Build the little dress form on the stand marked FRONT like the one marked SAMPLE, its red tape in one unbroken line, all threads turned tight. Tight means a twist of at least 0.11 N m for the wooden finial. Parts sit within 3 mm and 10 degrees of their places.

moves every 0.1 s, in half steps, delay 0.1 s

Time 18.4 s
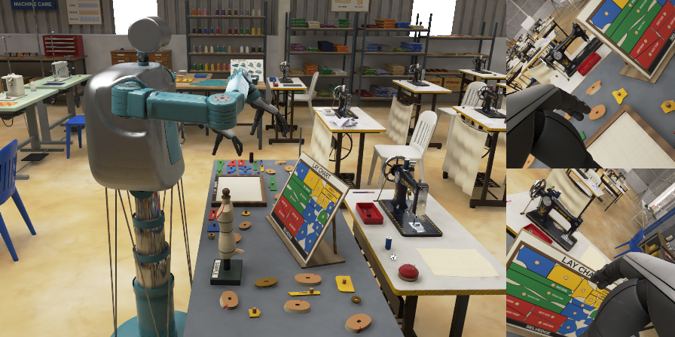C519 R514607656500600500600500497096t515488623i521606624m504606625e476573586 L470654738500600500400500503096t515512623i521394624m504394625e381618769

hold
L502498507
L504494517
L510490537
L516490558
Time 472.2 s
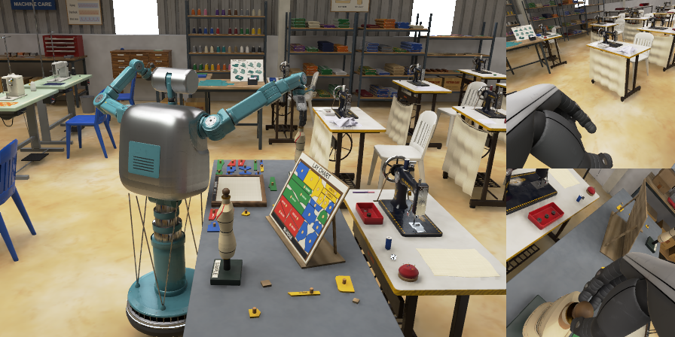C519 R562635814500598519504519402020t516528625i524562625m506562624e519591773 L373612907555582484473500404019t515477624i516429625m507457574e297621857

Rt500499500i500503500m500503500
Rt500498500i500503500
R500500500500498500500t500498499
hold
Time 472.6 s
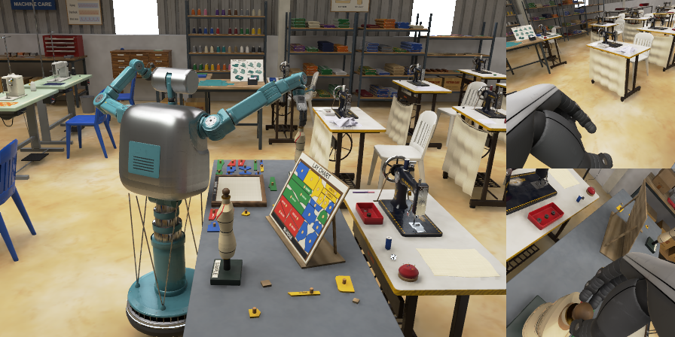C519 R562635814499598519504519402025t515525625i524565625m506565624e519591773 L373611907555582484473500404019t515477624i516429625m507457574e297621857

R500502500500482500500t500501500i500502500m500502500
R503500500500458500500t500501500
R504500501500430500500i500502501m500503501
R504500501500406500500e522504437
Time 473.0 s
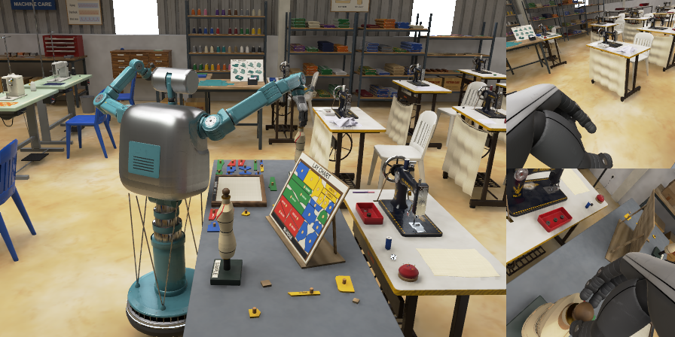C519 R563635814497598519518519404027t515525624i524567625m506567624e519591770 L373611907555582484473500404019t515477624i516429625m507457574e297621857

R503500503500394500500i500501500
R505500504500392500500
R503500505500392500500e523528433
R502500507502392501500
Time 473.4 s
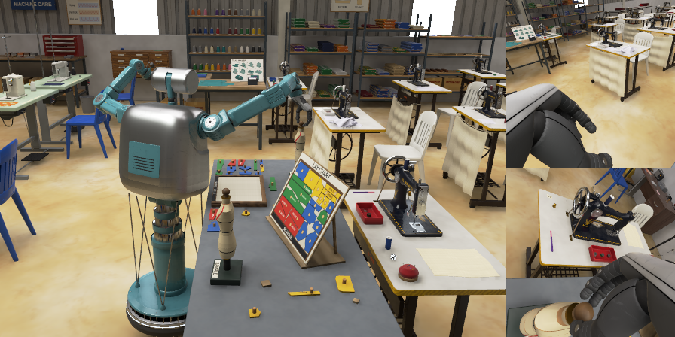C519 R563635814485598511578519441029t515525624i524568625m506569625e523592756 L373611907555582484473500404019t515477624i516429625m507457574e297621857

R502500504502392501500
R502500504500390500500
R499500504500390500500
R498500506500392500500
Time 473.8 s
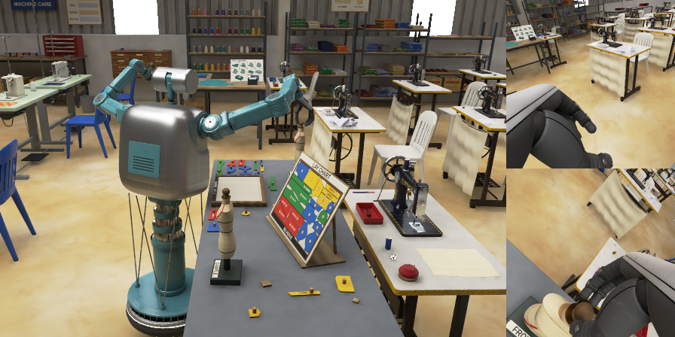C519 R563635815481598497597519515029t515525624i524569625m506569625e527599744 L373611907555582484473500404019t515477624i516429625m507457574e297621857

R496502505500392500500t499500501
R496502505499390502500
R496500502499390502500
R496500502500390500500e502500523
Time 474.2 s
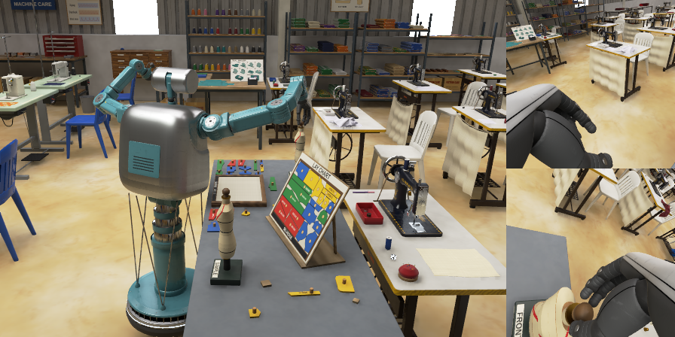C519 R563635815489598484557519580029t515524625i524569625m506569625e529605740 L373611907555582484473500404019t515477624i516429625m507457574e297621857

R494500500500390500500
R494500500500390500500t500500499
R494500500500390500500
R494500498500392500500t500504499i500499500m500498500e491486579
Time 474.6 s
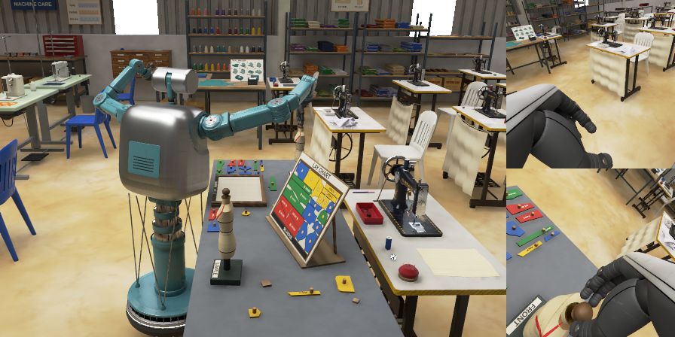C519 R562635815504598481482520596029t515525625i524569625m506569625e529605747 L373611907555582484473500404019t515477624i516429625m507457574e297621857

R494500498500408500500t500505500i500496500m500495500
R497500497500430500500t500501500
R498500499500460500500t500499500i500496500m500495500
R499500502498484499500i500496500m500496500
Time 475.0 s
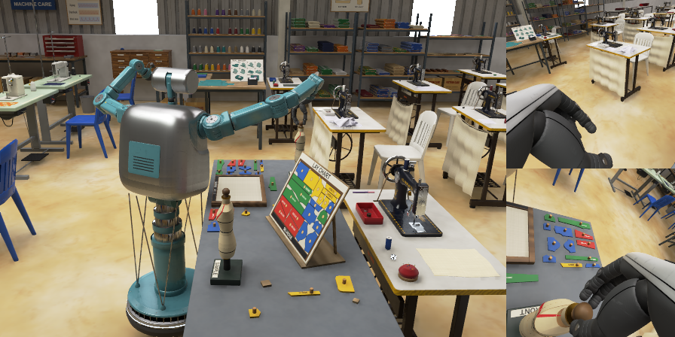C519 R562635815514598488426518565025t515526625i524566625m506565625e527603762 L373611907555582484473500404019t515477624i516429625m507457574e297621857

Rt500502500i500501500m500500499
Rt500507499i500500499m500499499
Rt501511498i500498499m500498499
Rt501512497m500497499
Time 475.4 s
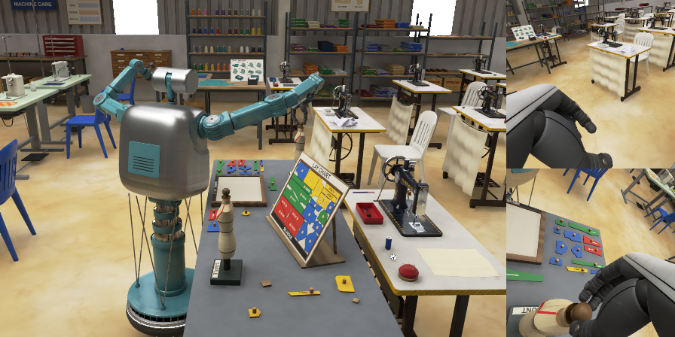C519 R562635815515598489422519559023t515525625i524564625m506562624e526603764 L373611907555582484473500404019t515477624i516429625m507457574e297621857

Ri499497499m500497499
R499500502500508500500t501510498i499497500m500497499
R500500503500528500500
R502500504500556500500e510498448
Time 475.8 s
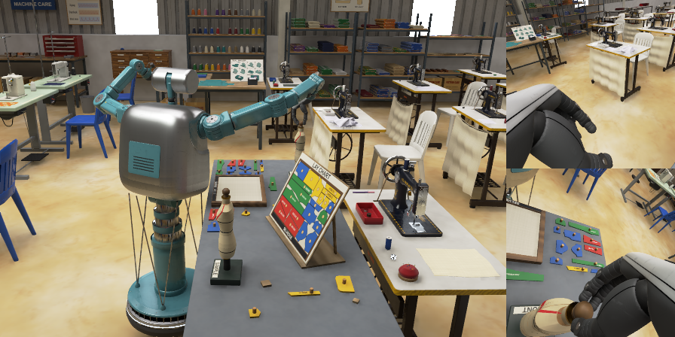C519 R562635815515598488423519561019t515528624i523562624m507561624e527603764 L373611907555582484473500404019t515477624i516429625m507457574e297621857

R503500503500584500500
R505500504500602500500
R505500504500608500500
R506500502501610498500e501502438
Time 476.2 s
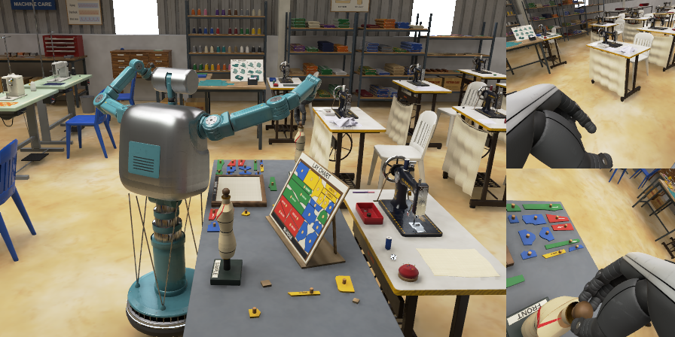C519 R562635815507598481467520592019t515528624i523562625m507561624e529604751 L373611907555582484473500404019t515477624i516429625m507457574e297621857

R504500501503610500500
R506500500503610500500
R506500500502610501500
R506500500500610500500
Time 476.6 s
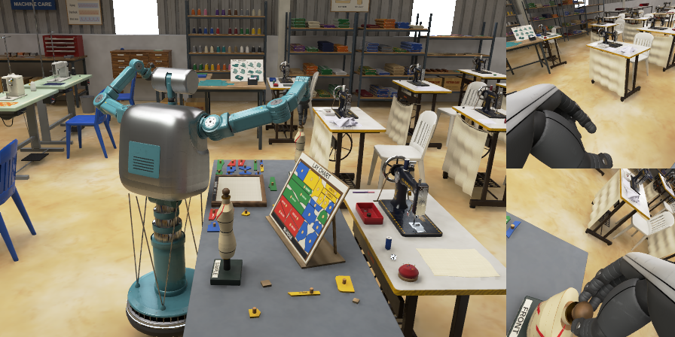C519 R563635815492598483543519588019t515528624i523562625m507561624e529604740 L373611907555582484473500404019t515477624i516429625m507457574e297621857

R504500498500610500500
R504500495500610500500
R504500495500612500500i500498499
R503500497499612502500e490468552
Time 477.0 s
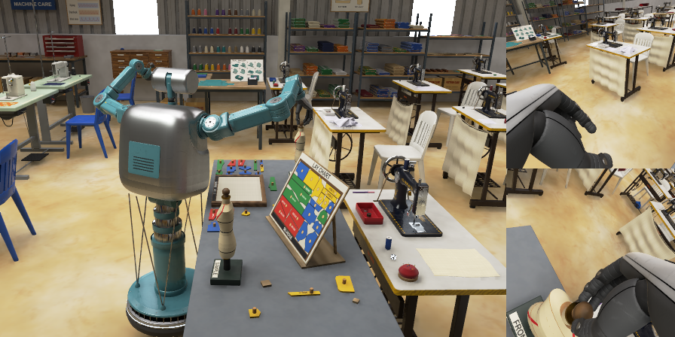C519 R563635815482598495593519531019t514527624i523561625m507561624e528602742 L373611907555582484473500404019t515477624i516429625m507457574e297621857

R501500496497610500500
R500500494497610500500t503511497
R498500496497612500500e481478568
R498500496499612502500
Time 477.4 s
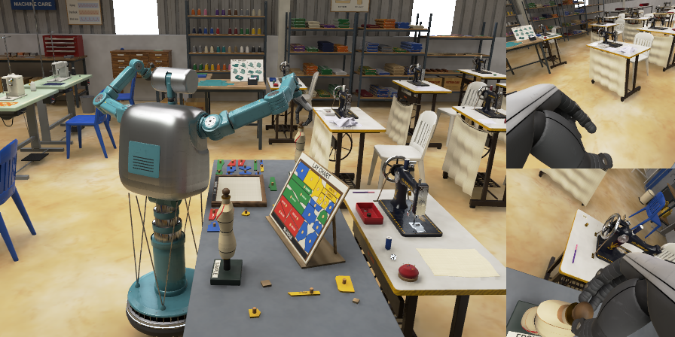C519 R563635814483598509587519455018t514528624i523561624m507561624e526597753 L373611907555582484473500404019t515477624i516429625m507457574e297621857

R498500496500612500500e478484573
R495500496499602502500e471480568
R497500497497582500500e469480561
R498500499499556502500t502506499i500499500m500498500
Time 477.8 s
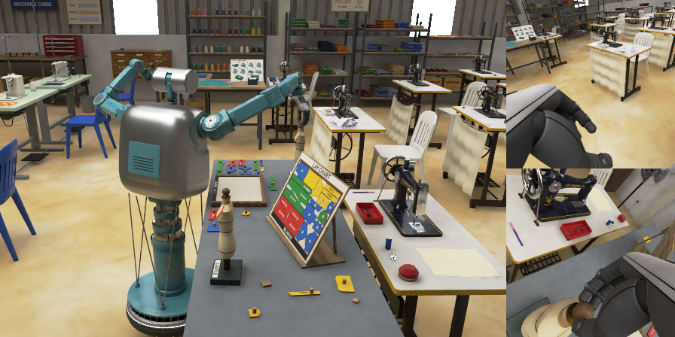C519 R563635814494598519530520406018t514528624i523562624m507561624e521593767 L373611907555582484473500404019t515477624i516429625m507457574e297621857

R498498499500526500500t500501500i500499500m500499500e489492522
Rt500499500i500501500m500501500
Rt500499500i500502500m500502500
R500500500t500499500i500503500m500503500
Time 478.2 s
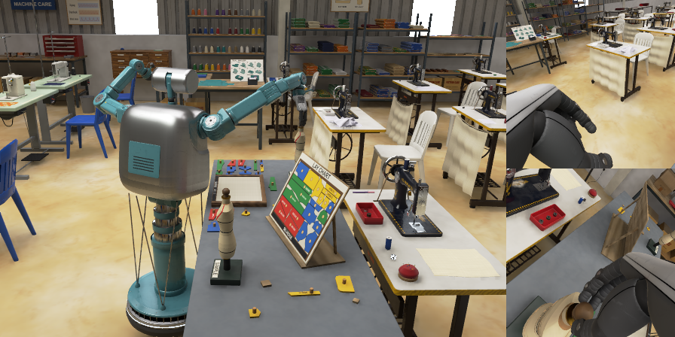C519 R562635814500598519506519402020t514526624i524562625m507562625e518591772 L373611907555582484473500404019t515477624i516429625m507457574e297621857

Rt500498500i500503500m500503500
Rt501498500
hold
R500500500500492500500t501500500i500502500m500503500
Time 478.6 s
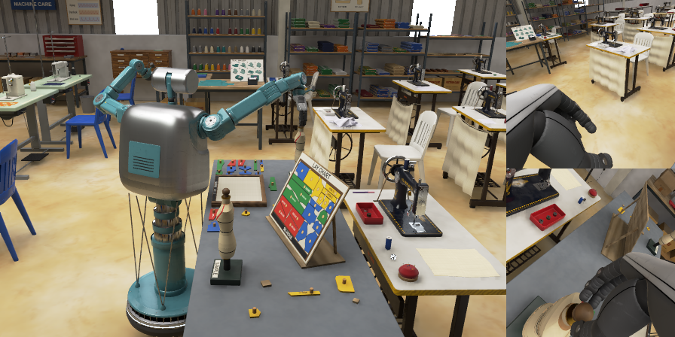C519 R563635814499598519506519402026t514524624i524565625m507565625e518591773 L373611907555582484473500404019t515477624i516429625m507457574e297621857

R502500501500472500500i500502500e510504479
R503500500500446500500i500502501
R504502501499418502500i500502501
R505500504499398502500m500501500
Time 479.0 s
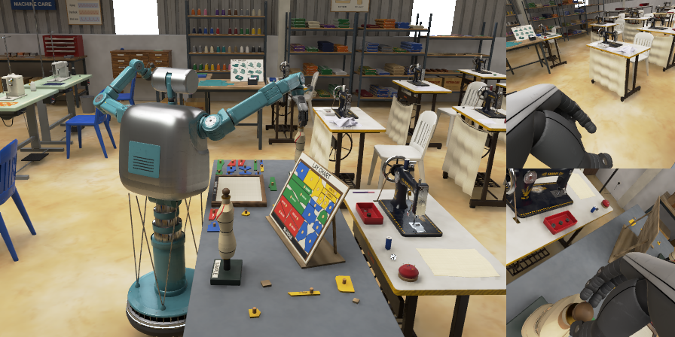C519 R563635814496598518525519405028t514524624i524567625m507568625e520591768 L373611907555582484473500404019t515477624i516429625m507457574e297621857

R505500504502392501500e522514427
R505500504502390501500
R503500505500390500500e523534433
R500500506500392500500
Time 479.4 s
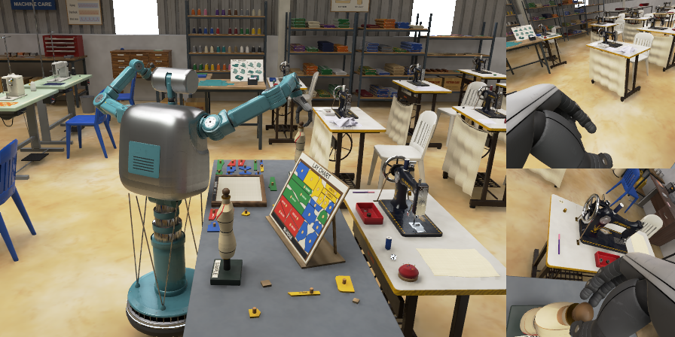C519 R563635814483598510584519450029t515524624i524568626m507569625e524593754 L373611907555582484473500404019t515477624i516429625m507457574e297621857

R500500506502392501500
R499500504502392501500
R499500504500390500500
R496502505500390500500
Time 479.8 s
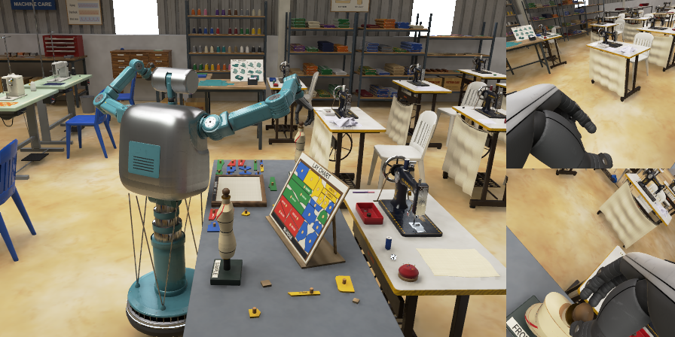C519 R563635815481598495595519525029t515524624i524568626m507569625e528600743 L373611907555582484473500404019t515477624i516429625m507457574e297621857

R496502505500390500500
R496500502500392500500
R496500502500392500500
R496500502500390500500e501494533
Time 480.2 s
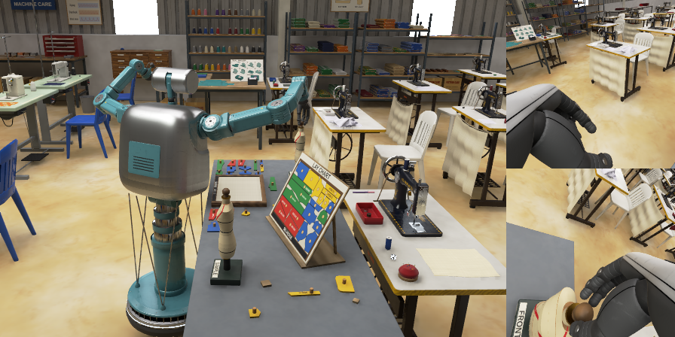C519 R563635816491598483548519586029t515524624i524568626m507569625e529606740 L373611907555582484473500404019t515477624i516429625m507457574e297621857

R494500500500390500500
R493500499500390500500
R494502498500390500500e493486576
R496500499500398500500t500505500i500495500m500496501
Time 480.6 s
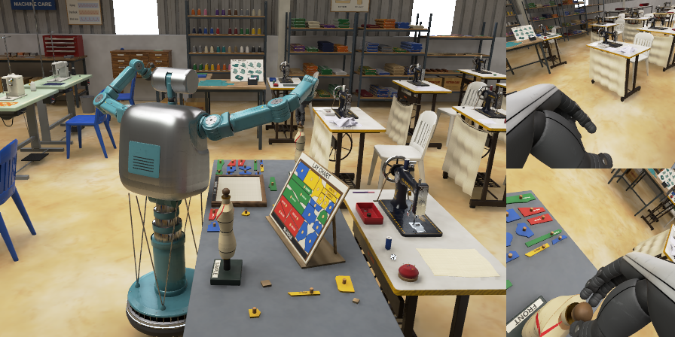C519 R562635815505598482472519594029t515524624i524568626m507569625e529605749 L373611907555582484473500404019t515477624i516429625m507457574e297621857

R497498497500418500500t500506500i500494500
R497500497498444499500t500503500i500494500m500495500
R497500500498474499500i500499499m500499499
R499500502498492499500t500506498i500498499m500498499
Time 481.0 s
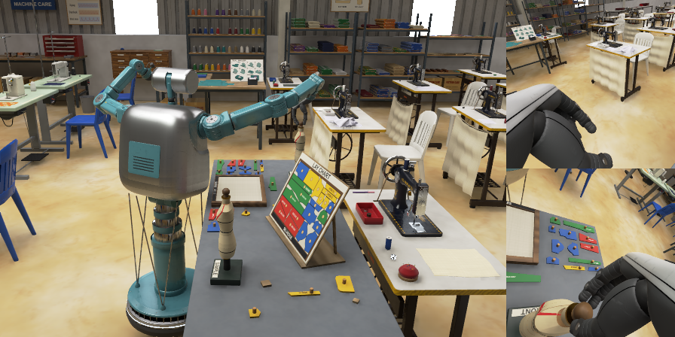C519 R562635815514598489423518561023t515526625i524563626m507565626e527603764 L373611907555582484473500404019t515477624i516429625m507457574e297621857

Rt500511498i500497499m500497499
Rt500512497i499496499m499496499
Rt500512497i499496499
R500500503498510499500m500497499
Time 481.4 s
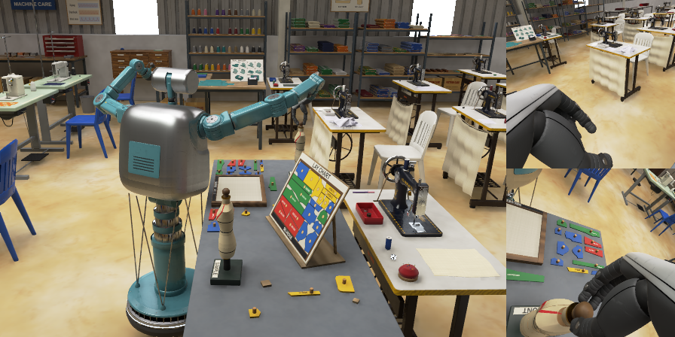C519 R562635815515598489421518558019t516528625i524561625m506562624e526603765 L373611907555582484473500404019t515477624i516429625m507457574e297621857

R502500504498530499500
R502500504498556499500
R503500505500584497500e514498425
R503500505501602498500
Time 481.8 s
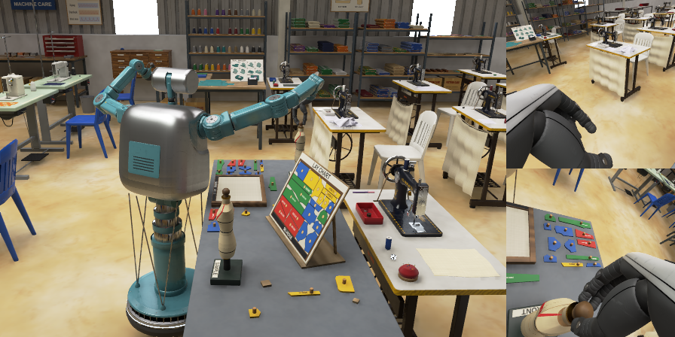C519 R562635815512598485435519573018t515528624i523561625m507562624e528603760 L373611907555582484473500404019t515477624i516429625m507457574e297621857

R505500504503608500500
R506500502503610500500
R506500502500610500500e498500453
R507500501500610500500
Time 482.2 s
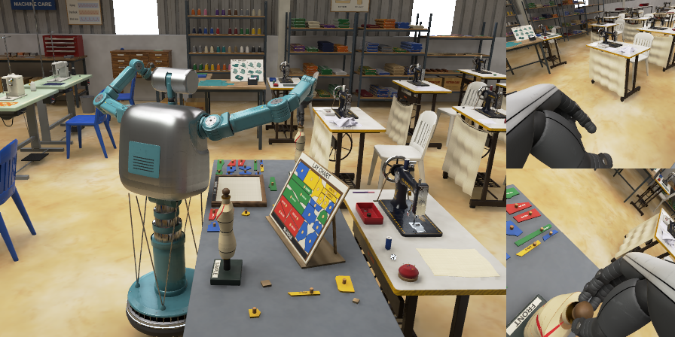C519 R562635815499598480504520598018t514528624i523561625m507561624e529605744 L373611907555582484473500404019t515477624i516429625m507457574e297621857

R507500501501610498500
R506500500501610498500t503511497
R505500497500610500500
R505500497498610499500
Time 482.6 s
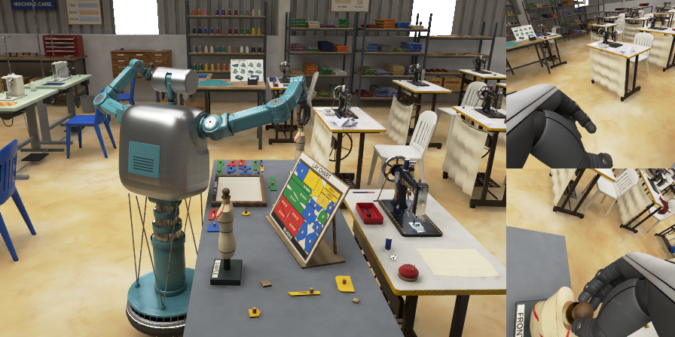C519 R563635815485598487573519565018t514528624i523561625m507561624e528604740 L373611907555582484473500404019t515477624i516429625m507457574e297621857

R504500495498612499500
R504500495498612499500
R502500494498610499500e489472556
R501500496498610499500t504512497
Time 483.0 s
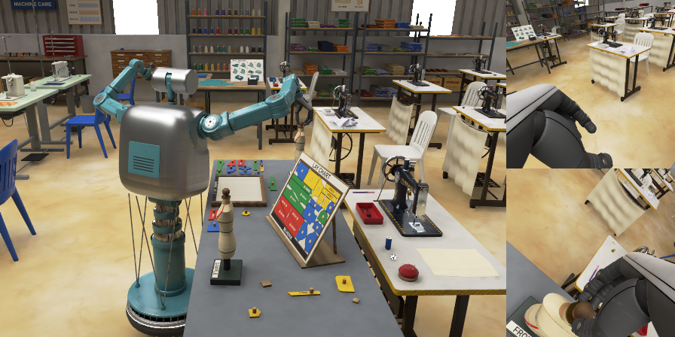C519 R563635815481598502598519493018t514528624i523561625m507561624e527599747 L373611907555582484473500404019t515477624i516429625m507457574e297621857

R500500494499612502500e481474568
R498500496499612502500
R498500496497610500500e478486573
R495500496497602500500e473482569
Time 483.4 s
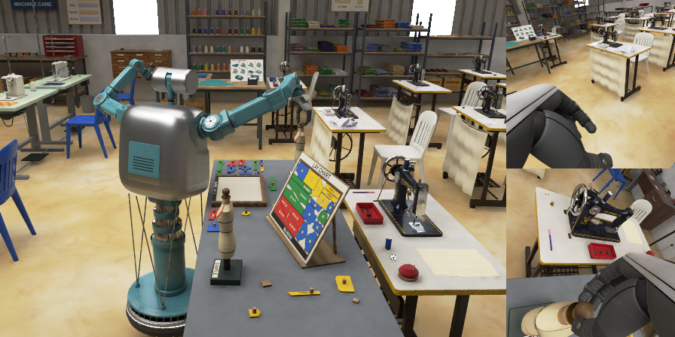C519 R563635814488598516562520424018t514528624i523561625m507562624e524595760 L373612907555582484473500404019t515477624i516429625m507457574e297621857

R497500497497582500500e471482559
R498500499500556500500t502507499i500497500m500499500e479488540
R500500497500526500500t500501500i500499500
Rt500499500i500501500m500501500
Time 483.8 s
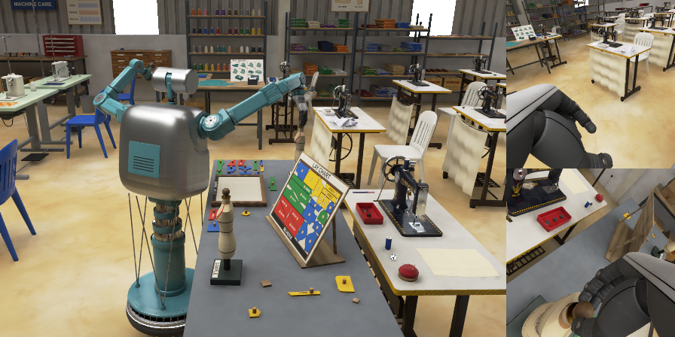C519 R562635814499598519509519402018t515529624i524562625m507562625e519591772 L373612907555582484473500404019t515477624i516429625m507457574e297621857

R501500498t500499500m500502500
Rt500499500i500503500m500503500
Rt500498500i500503500m500503500
Rt500497499i500503500m500503500
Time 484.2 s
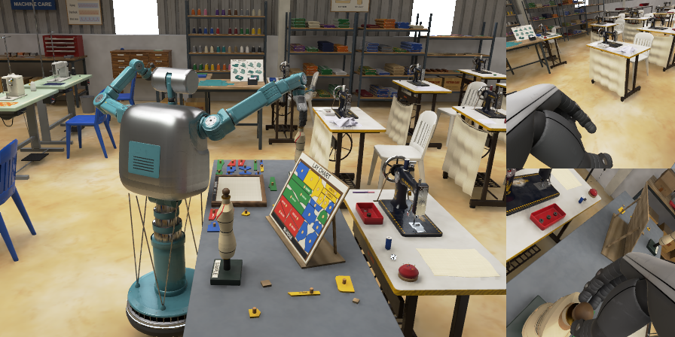C519 R563635814499598519506519402023t514526625i524563625m507564625e519591772 L373611907555582484473500404019t515477624i516429625m507457574e297621857

hold
R500500500500490500500t501500500i500503500m500502500
R502500501500470500500m500502500
R502500501500446500500i500502500
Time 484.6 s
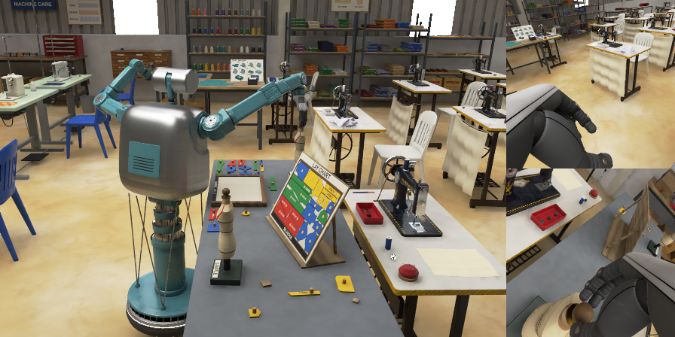C519 R563635814498598519509519402028t514523624i524566625m507567625e519591772 L373611907555582484473500404019t515477624i516429625m507457574e297621857

R504500501500418500500
R506500502500398500500t500501500i500501500e524510431
R505500504500392500500m500501501
R505500504502392501500
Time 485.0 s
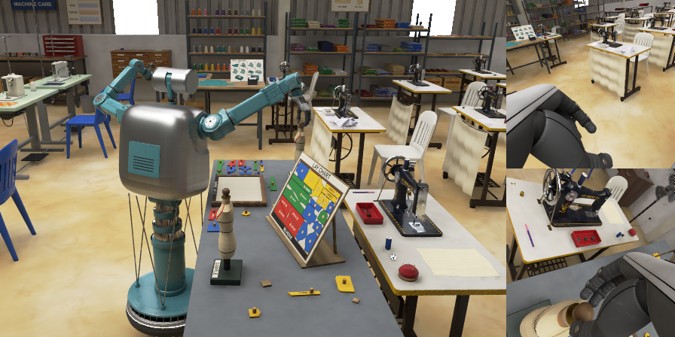C519 R563635814489598515559519422029t515524624i524568625m507568625e522591762 L373611907555582484473500404019t515477624i516429625m507457574e297621857

R502500504502392501500e522532434
R500500506500390500500
R500500506500390500500
R500500506500392500500
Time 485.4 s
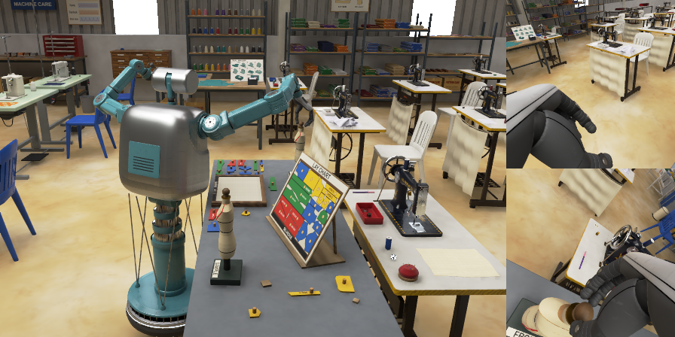C519 R563635815481598502597519488029t515525624i524569625m507569626e526597748 L373612907555582484473500404019t515477624i516429625m507457574e297621857

R499500504500392500500
R496502505499390502500
R496502505500390503500
R496502502502392501500
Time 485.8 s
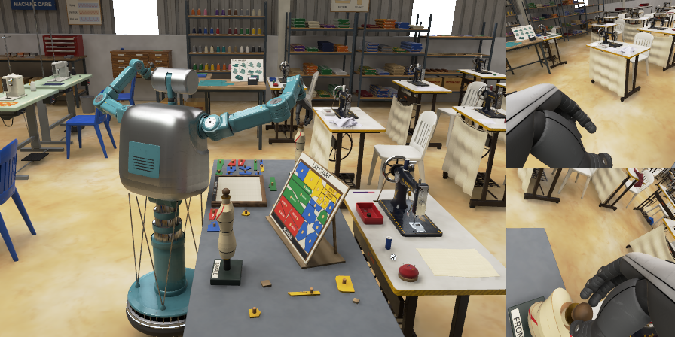C519 R563635815485598488577519561029t515524624i524569625m507569626e528604740 L373611907555582484473500404019t515477624i516429625m507457574e297621857

R496500502500392500500
R496500502500390500500e500494531
R493500502500390500500
R494500498500390500500
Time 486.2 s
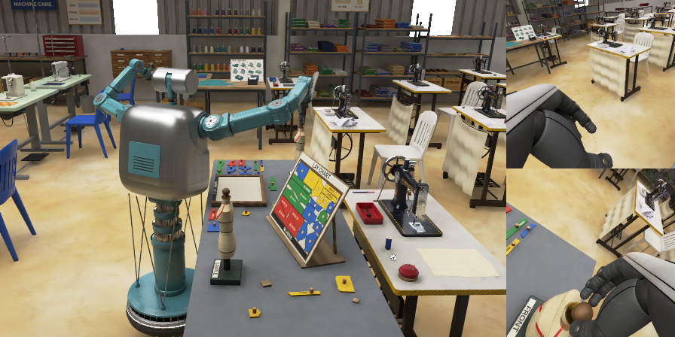C519 R562635816498598481509519598029t515524624i524569625m507569626e529605743 L373611907555582484473500404019t515477624i516429625m507457574e297621857

R494502498500390500500
R496502499500398500500t500505500i500496500m500495500e488486585
R496500499500418500500m500494500
R497498497498444499500t500501500i500496500m500494500
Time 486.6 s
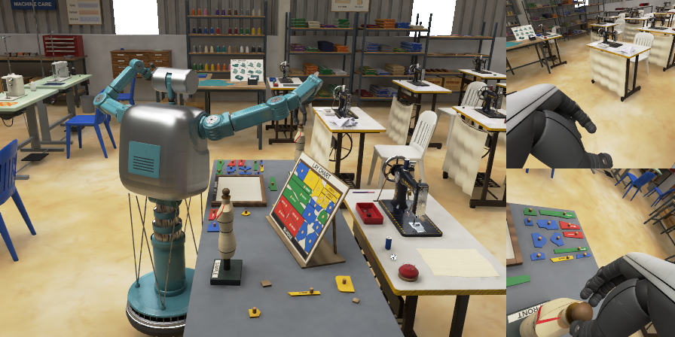C519 R562636815512598486438518576028t515525624i524568625m507568626e528604758 L373611907555582484473500404019t515477624i516429625m507457574e297621857

R497500500498472499500t500499499i500496500m500495499
R499500502t500503499i500501500m500499499
Rt500508499i500499500m500498499
Rt501512498i499498499m500497499
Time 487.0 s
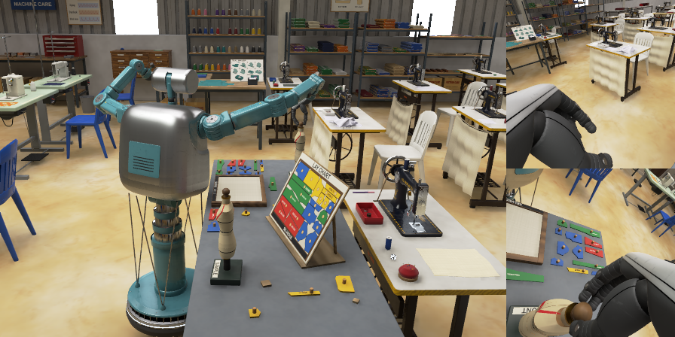C519 R562635815515598489420518558023t515525624i524563625m507562625e526603765 L373611907555582484473500404019t515477624i516429625m507457574e297621857

Rt501513497i499496499
R499498502500508500500t501516496i499495499m499495498
R500498503500524500500t502524492i499492497m499491496
R500498503498546499500t503525492i499492497
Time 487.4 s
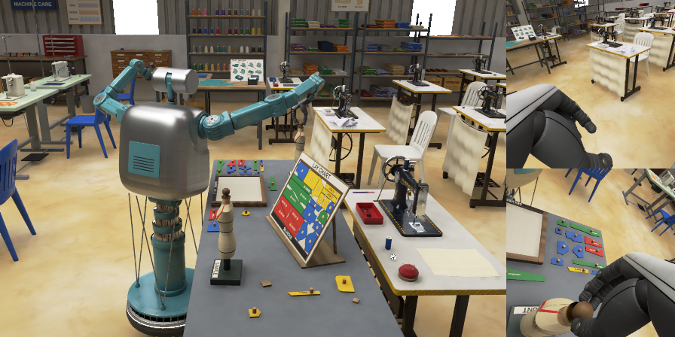C519 R562635815515598489422519559018t515528624i523562625m507561625e526603764 L373611907555582484473500404019t515477624i516429625m507457574e297621857

R502500504498570499500t503525491i499490496m500489495
R502498504500588500500i499491497e509502424
R503498505501594498500
R503498503501594498500
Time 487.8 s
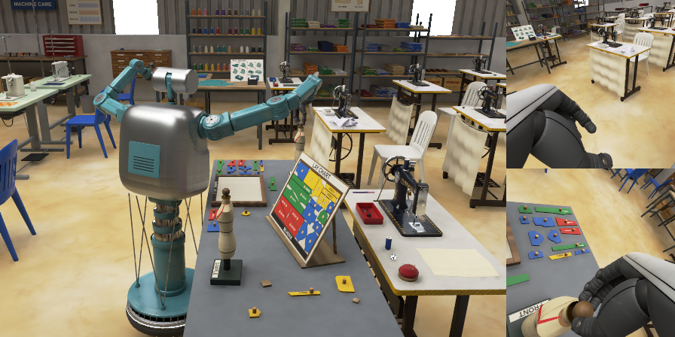C519 R562635815510598483449520584017t515529624i523561624m507560624e529604753 L373611907555582484473500404019t515477624i516429625m507457574e297621857

R503498503503592500500
R503498503502592501500e498498462
R504498501500594500500
R504498501501594498500
